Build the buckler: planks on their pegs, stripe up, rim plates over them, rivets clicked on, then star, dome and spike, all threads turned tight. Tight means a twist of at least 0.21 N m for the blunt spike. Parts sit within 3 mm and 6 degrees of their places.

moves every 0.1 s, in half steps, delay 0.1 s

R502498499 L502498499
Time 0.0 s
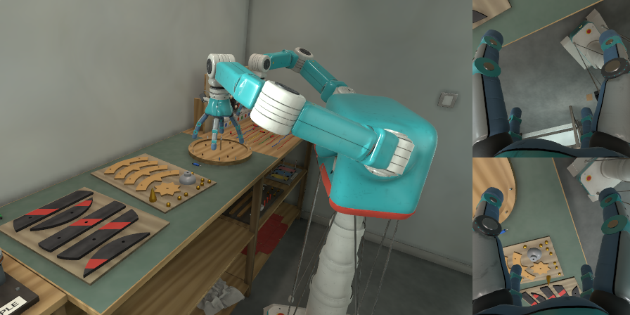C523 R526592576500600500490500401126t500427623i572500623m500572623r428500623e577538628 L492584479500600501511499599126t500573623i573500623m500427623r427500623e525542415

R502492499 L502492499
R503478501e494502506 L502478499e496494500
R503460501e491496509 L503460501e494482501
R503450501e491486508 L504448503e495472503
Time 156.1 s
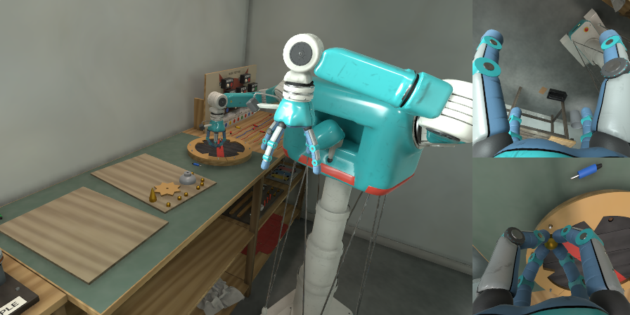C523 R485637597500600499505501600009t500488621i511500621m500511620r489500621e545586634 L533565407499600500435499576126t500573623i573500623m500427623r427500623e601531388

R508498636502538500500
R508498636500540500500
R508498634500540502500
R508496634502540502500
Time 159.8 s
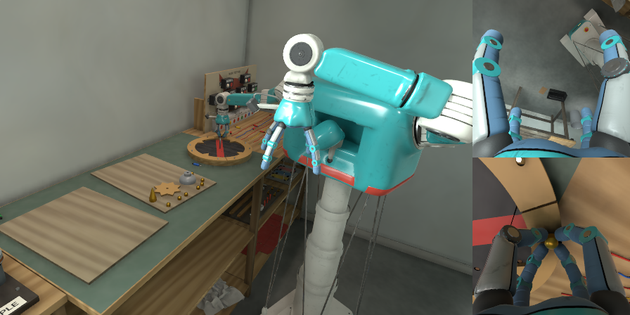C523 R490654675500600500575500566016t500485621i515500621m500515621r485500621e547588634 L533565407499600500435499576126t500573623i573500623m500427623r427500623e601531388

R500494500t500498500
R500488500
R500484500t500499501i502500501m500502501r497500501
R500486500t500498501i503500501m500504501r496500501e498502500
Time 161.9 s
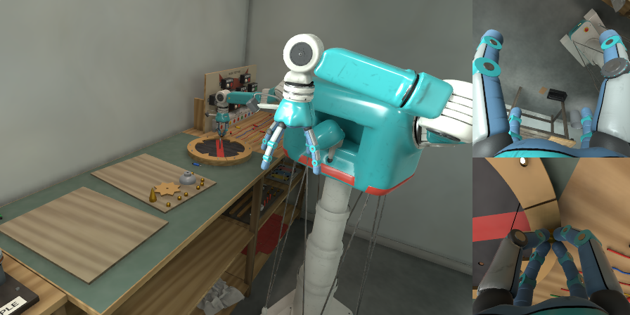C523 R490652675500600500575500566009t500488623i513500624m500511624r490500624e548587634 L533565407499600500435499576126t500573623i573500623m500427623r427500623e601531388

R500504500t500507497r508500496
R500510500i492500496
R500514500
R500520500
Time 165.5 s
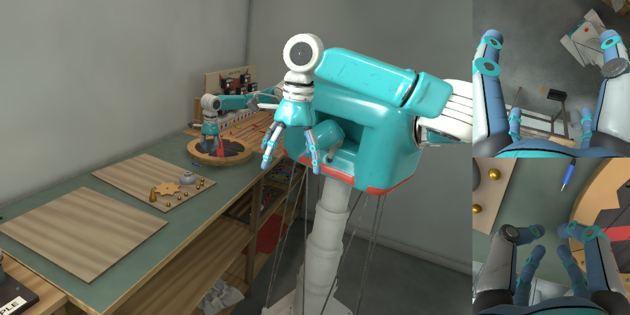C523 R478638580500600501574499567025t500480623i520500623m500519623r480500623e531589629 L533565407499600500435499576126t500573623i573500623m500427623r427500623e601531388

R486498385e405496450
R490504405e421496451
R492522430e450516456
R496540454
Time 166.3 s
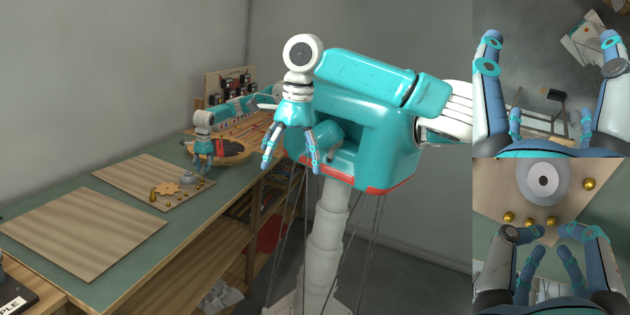C523 R474647549500600501574499567025t500480623i520500623m500519623r480500623e508595613 L533565407499600500435499576126t500573623i573500623m500427623r427500623e601531388

hold
hold
R502512502
R502526502
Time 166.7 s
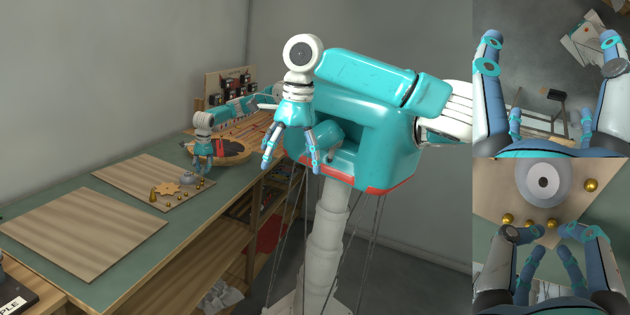C523 R474648549500600500574500567025t500480623i520500623m500519623r480500623e508595613 L533565407499600500435499576126t500573623i573500623m500427623r427500623e601531388

R502536502
R502542502498502500500
R502538502
R500528502
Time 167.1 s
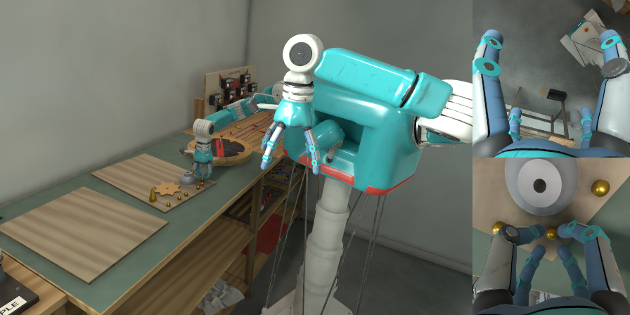C523 R474656549500600500575500566025t500480623i520500623m500519623r480500623e510598612 L533565407499600500435499576126t500573623i573500623m500427623r427500623e601531388

R502516502
hold
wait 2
R500502502t500505500i492500500m500492500r508500500
Ri490500500m500490500r510500500
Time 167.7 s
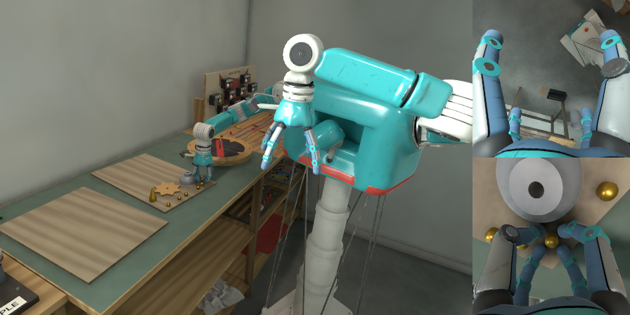C523 R474659549500600499575500566025t500481623i520500623m500519623r480500623e511600612 L533565407499600500435499576126t500573623i573500623m500427623r427500623e601531388

Rt500505500i495500500m500495500r505500500
R500504502t500505500i495500500m500495500r505500500
Rt500505500i499500500m500499500r501500500
R502502502t500507496i488500494m500488494r512500494
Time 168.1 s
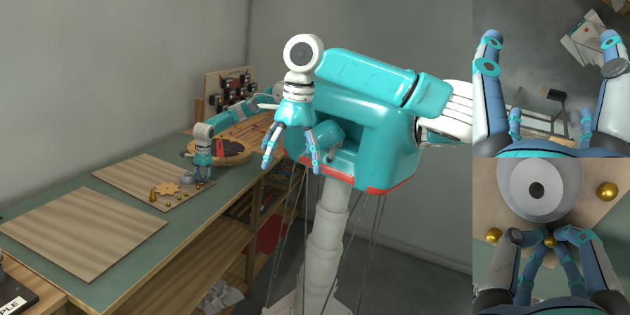C523 R474659549500600499575501566013t500486624i513500624m500513623r487500623e511600612 L533565407499600500435499576126t500573623i573500623m500427623r427500623e601531388

R502490502t500515490i477500485m500477485r523500485
R500472504t500518487i471500479m500471479r528500479
R499444514t500518488r528500480
R503428530t500518488i472500479m500472479r528500480e504460528
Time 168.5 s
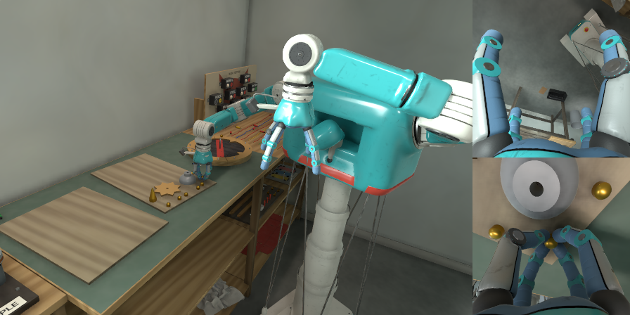C523 R474655550500600499575500566009t500489622i511500622m500511622r489500622e510598613 L533565407499600500435499576126t500573623i573500623m500427623r427500623e601531388

R499438560500504500500e524454542
R498462587500506500500e543454550
R497480609500506500500e561456557
R499488623500506500500e573464554
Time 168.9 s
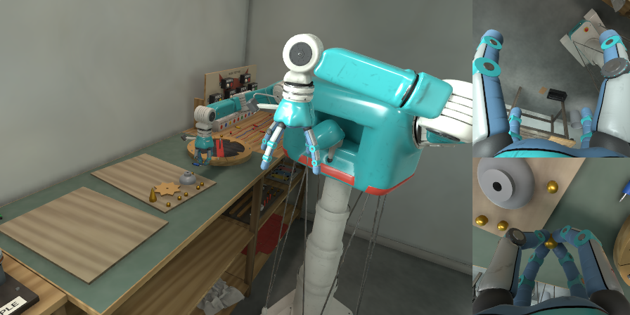C523 R474645564500600499577501564008t500489622i511500622m500511622r489500622e515589621 L533565407500600500435499576126t500573623i573500623m500427623r427500623e601531388

R497492631502508500500e576474546
R496494635502508500500
R496494635500508500500
R496492635500508500500
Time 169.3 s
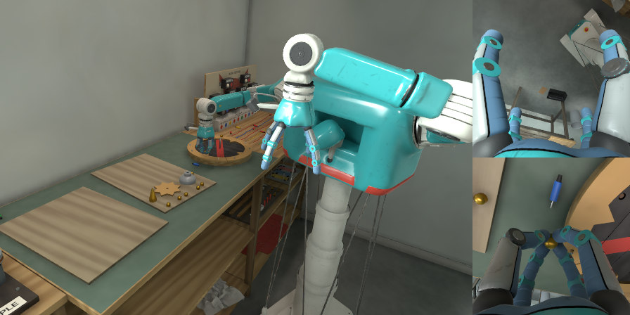C523 R473644593500600500580500559008t500489622i511500622m500511622r489500622e531583631 L533565407499600500435499576126t500573623i573500623m500427623r427500623e601531388

R496492633500508500500
R496492633502508500500
R496494633502508500500
R494492635502508500500
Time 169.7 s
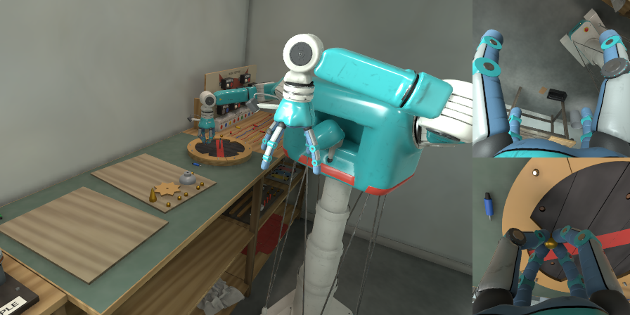C523 R472642622500600500584500554008t500489622i511500622m500511622r489500622e541579635 L533565407499600500435499576126t500573623i573500623m500427623r427500623e601531388

R496492633500508500500
R496492633500508500500
R495492627502508502500
R496494617502508502500
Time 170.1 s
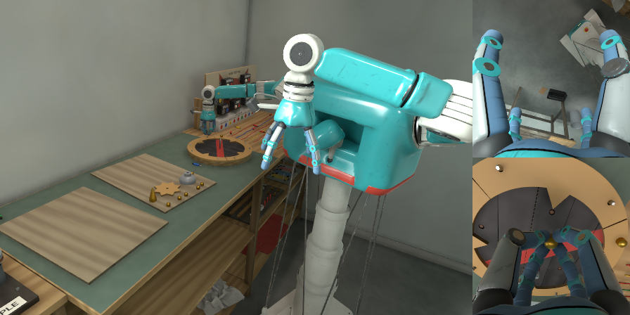C523 R471641650500600499587500549008t500489622i511500622m500511622r489500622e541577636 L533565407499600500435499576126t500573623i573500623m500427623r427500623e601531388

R496496597502506500500
R498500570502504500500
R500510540
R502520518502502500500i471501478m500471478r528501480
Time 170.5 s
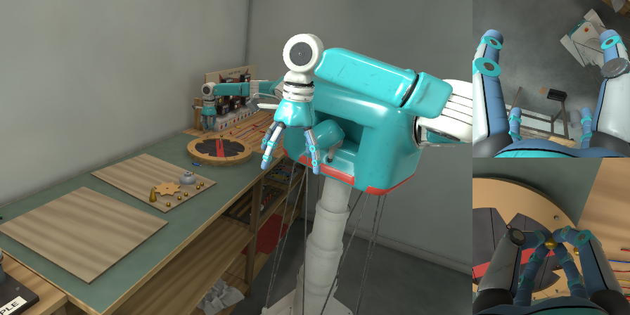C523 R470642669500600500589500545008t500489622i511500622m500511622r489500622e533576634 L533565407499600500435499576126t500573623i573500623m500427623r427500623e601531388

R501516506
R500504502
hold
hold
R500508500
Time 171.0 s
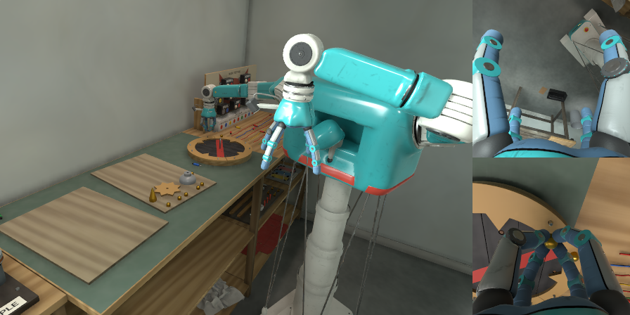C523 R470644670500600500589500545008t500489622i511500622m500511622r489500622e531577633 L533565407499600500435499576126t500573623i573500623m500427623r427500623e601531388

R498520502
R498528502
R498530500
R500526500
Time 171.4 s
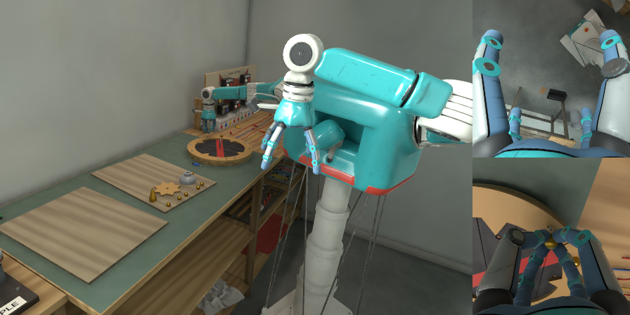C523 R470648670500600500589500545008t500489622i511500622m500511622r489500622e529579632 L533565407499600500435499576126t500573623i573500623m500427623r427500623e601531388

R500520502
R500514502
R502510502
R502506500
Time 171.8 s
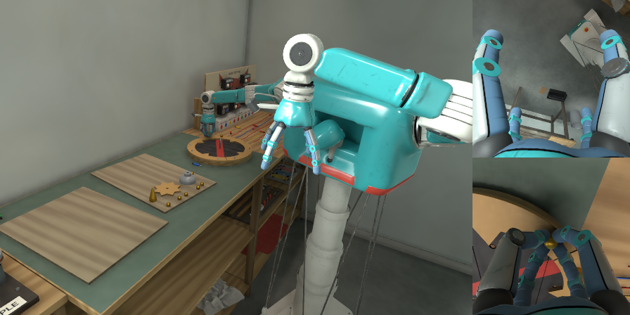C523 R470653670500600500589500545008t500489622i511500622m500511622r489500622e527582630 L533565407499600500435499576126t500573623i573500623m500427623r427500623e601531388

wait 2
Rt500509495i484501491m500484491r515501492
Rt500501500i499500500m500499500r501500500
Rt500499500i501500500m500501500r499500500
Rt500498500i502500500m500503500r497500500
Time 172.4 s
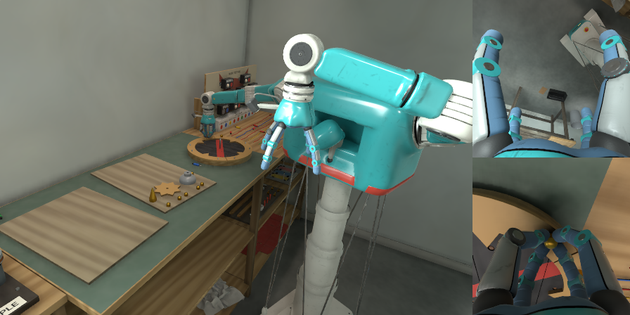C523 R470654670500600500589500545010t500488622i512500623m500511623r488500622e527583630 L533565407499600500435499576126t500573623i573500623m500427623r427500623e601531388

Rt500497499i503500499m500503499r497500499
hold
Rt500497500i503500500m500503500r497500500
Rm500502500
R500496500
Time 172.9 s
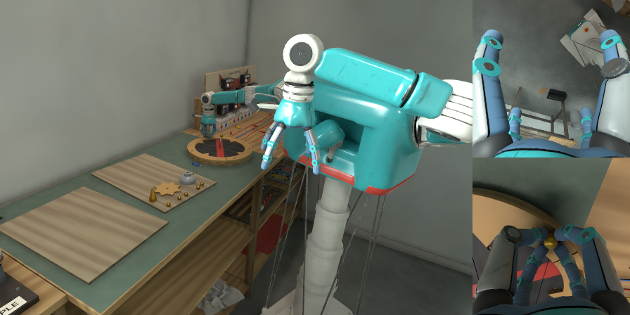C523 R470654670500600500589500545017t500484622i515500622m500515622r485500622e527583630 L533565407499600500435499576126t500573623i573500623m500427623r427500623e601531388

R500492500t500498500
R500486500t500499500
R500484500t500500501i502500501m500502501r499500501
R500488502t500500501r498500501
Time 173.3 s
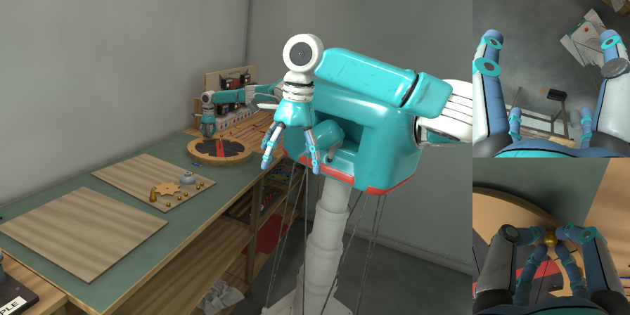C523 R470653670500600500589500545020t500483622i516500622m500516622r484500622e528582630 L533565407499600500435499576126t500573623i573500623m500427623r427500623e601531388

R500494502t500499501m500503501
hold
Ri501500500
hold
Rt500505500i495500500m500495500r504500500
Rm500495500
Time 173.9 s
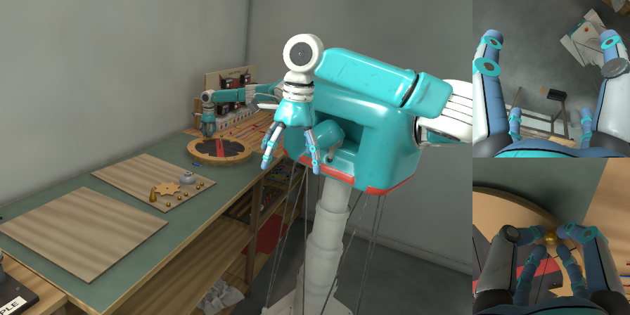C523 R470652670500600500589500545023t500482623i518500623m500518623r482500623e528581631 L533565407499600500435499576126t500573623i573500623m500427623r427500623e601531388

Rt500505500r505500500
Rt500505500i494500500m500495500r505500500
Rt500505500i494500500m500495500r505500500
Rt500501500i494500500m500495500r505500500
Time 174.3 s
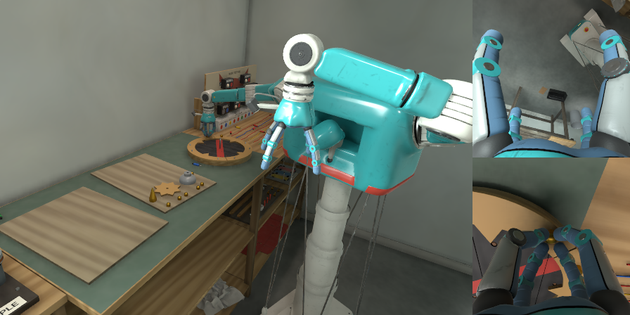C523 R470652670500600500589500545012t500488623i512500624m500513623r487500623e528581631 L533565407499600500435499576126t500573623i573500623m500427623r427500623e601531388

Rt500499500i499500500m500495500r501500500
Rt500507497i490500495m500492496r509500496
R500502500t500508496i489500494m500492495r509500495
R500506500
R502510500e498514496
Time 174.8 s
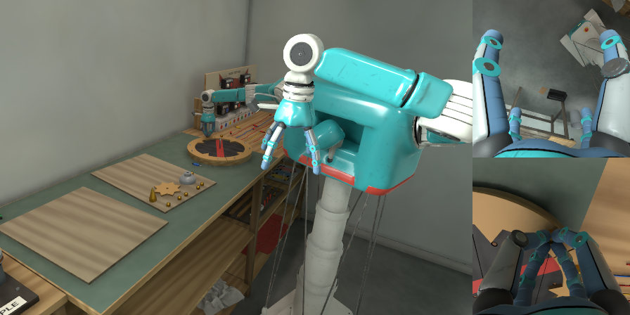C523 R470652670500600500589500545005t500491623i509500623m500509623r490500623e528581631 L533565407499600500435499576126t500573623i573500623m500427623r427500623e601531388

R502516500t500504498
R502520500
R502524500
R502528500
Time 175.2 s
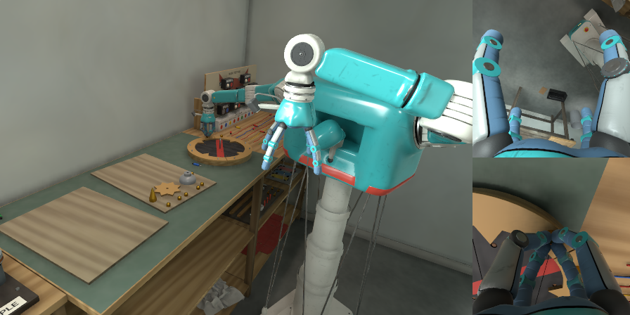C523 R470652670500600501589500545004t500491622i509500623m500509622r490500622e527582630 L533565407499600500435499576126t500573623i573500623m500427623r427500623e601531388

R502532500
R502536500
R502540500
R502544500
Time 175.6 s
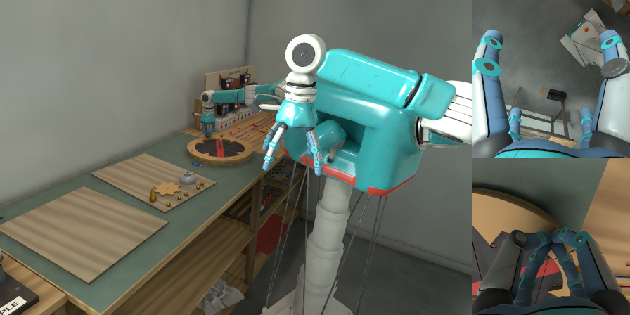C523 R469652670500600501589500545004t500492622i509500623m500509621r490500622e526583629 L534566406499600501435499576126t500573623i573500623m500427623r427500623e601531388

R496504504500500500500
hold
hold
hold
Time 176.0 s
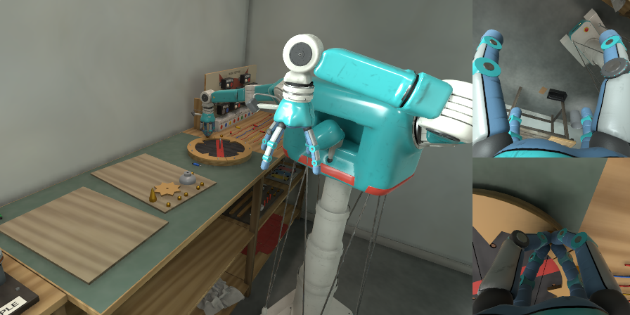C523 R469652670500600501589499545003t500492622i507500622m500509622r489500623e527582630 L533565407499600500435499576126t500573623i573500623m500427623r427500623e601531388

hold
hold
R498494500498500500500t500502499i497500498m500497498r504500498
R498478496t500499500i499500500m500499500r501500500
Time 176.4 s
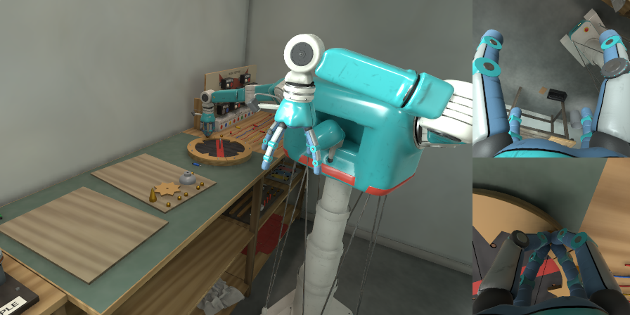C523 R469652670500600501589499545003t500492622i507500622m500509622r489500623e527582630 L533565407499600500435499576126t500573623i573500623m500427623r427500623e601531388

R498466476498500500500t500498500i502500500m500502500r498500500
R504462451498500500500t500492501i510500500m500509501r491500501
R507474425498500500500t500490501i511500500m500510501r491500500
R506490403t500491501e547502514
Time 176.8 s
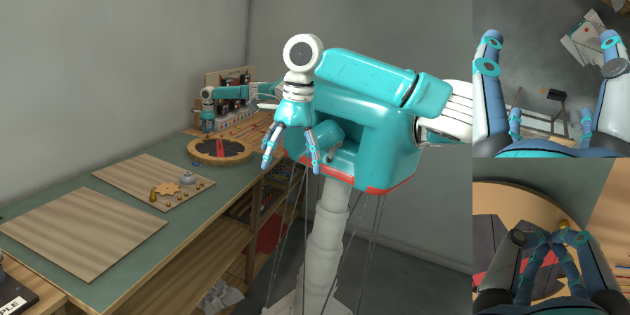C523 R469645663500600500589500545011t500488622i511500622m500512622r486500623e532578633 L533565407499600500435499576126t500573623i573500623m500427623r427500623e601531388

R506500383i506500501r496500501e541510508
R507498369m500503501e531508505
R508498365e516504503
R506498363r499500500e502510498
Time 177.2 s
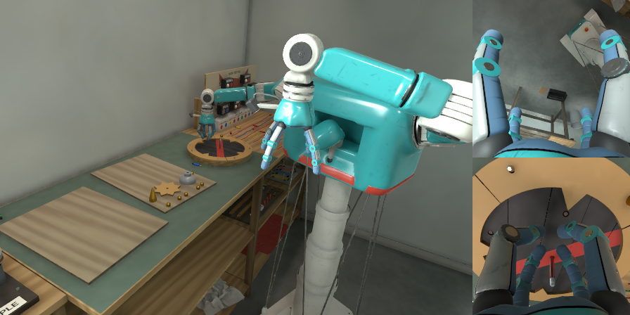C523 R470645638500600500589500545024t500481623i519500623m500519623r481500623e541579635 L533565407499600500435499576126t500573623i573500623m500427623r427500623e601531388

R506498365t500499500
R508498365
R508498365
R506498365
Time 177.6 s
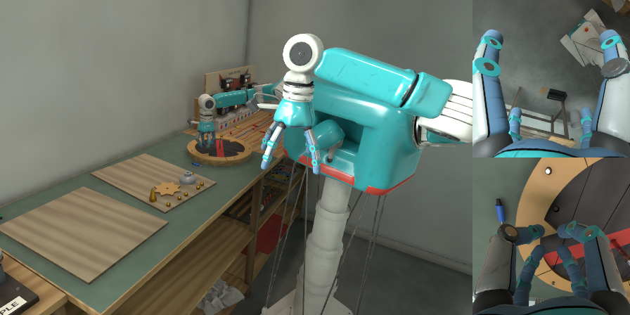C523 R472645608500600500589500545026t500480623i519500623m500519623r480500623e539581634 L533565407499600500435499576126t500573623i573500623m500427623r427500623e601531388

R506498367
R506498367
R506498367e430530460
R506496367e425536450
